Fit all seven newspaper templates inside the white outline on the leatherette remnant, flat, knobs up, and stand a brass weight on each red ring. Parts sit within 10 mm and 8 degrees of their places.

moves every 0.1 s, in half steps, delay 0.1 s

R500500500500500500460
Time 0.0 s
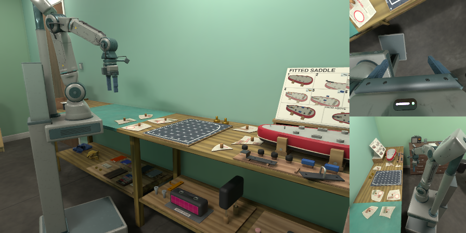C513 R417533558501600500550500413110e341442588

R507508512500500500460
R516518532499500502460
R526532553497500503465
R534542570496500505500
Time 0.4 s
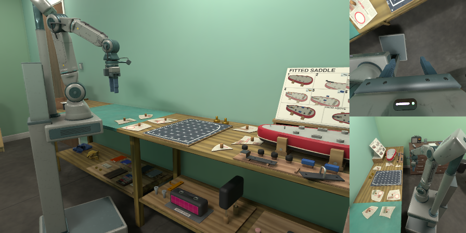C513 R419536562500600500550500413053e342442589

R536550583496500505500
R537552588496500505500
R533552589
R530552590499500504500
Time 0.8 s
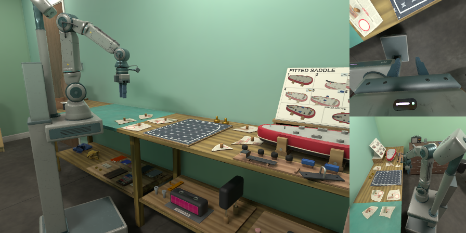C513 R426546579496600497550499413042e353441593

R528552591498500506500
R528554591496500505500
R523552592496500505500
R519552593
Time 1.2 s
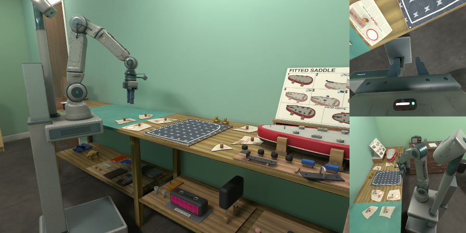C513 R432557598492600494550499413042e367442602

R519552593499500504500
R515552592496498505500
R513552593496498505500
R510552595498500506500
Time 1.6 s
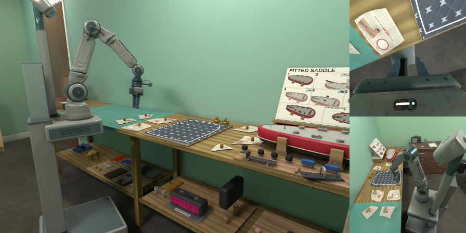C513 R435568618489599492550499414042e379447613

R508552596499500504500
R506552595499500504500
R502552594497500503500
R499550591496500505500
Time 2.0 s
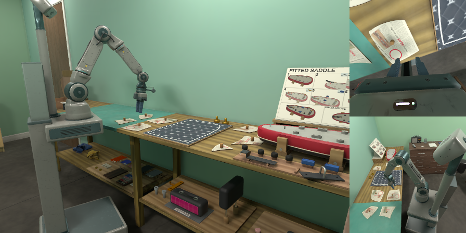C513 R436579638485598490550499414042e389454626

R497548574
R498546551499500502500
R499534527
hold
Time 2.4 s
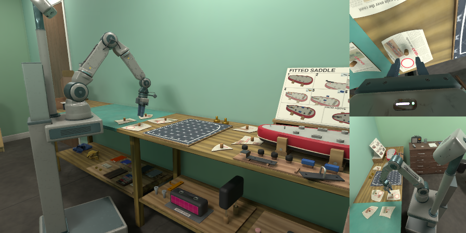C513 R436589652482598488550499414042e395462637

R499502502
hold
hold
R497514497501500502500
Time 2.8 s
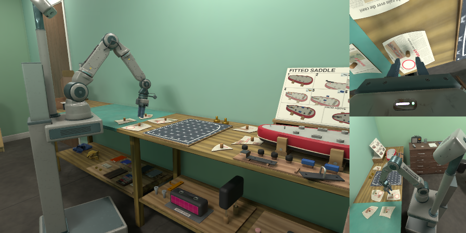C513 R436590652483598489550499414042e396463639

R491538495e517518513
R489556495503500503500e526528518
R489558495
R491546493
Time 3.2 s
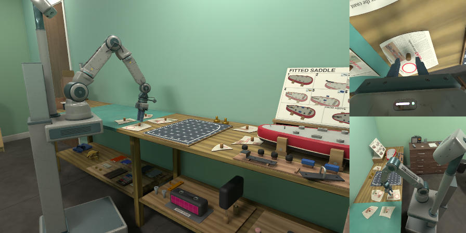C513 R434598652481598490550501414042e400466641

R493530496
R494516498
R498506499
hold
